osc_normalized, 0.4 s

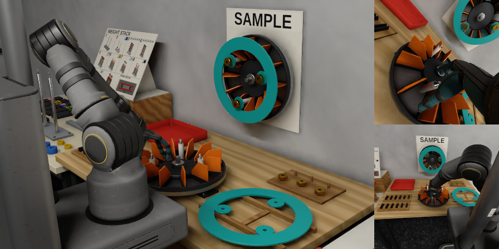R 342 286 888, 0 0 -100, 100 -8 0, 81, tips 13 -10 103, 18 87 105, 3 90 106. Base. Camera -383 -813 1430, 59 74 -31, 78 -63 -4

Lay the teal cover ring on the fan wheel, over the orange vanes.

[0.002, 0.000, 0.053, 0.000, 0.000, 0.000, -1.00, 0.000, 0.000, 0.000, 0.000, 0.000, 0.000, 0.000, 0.000, 0.000, 0.000, 0.000, 0.000]
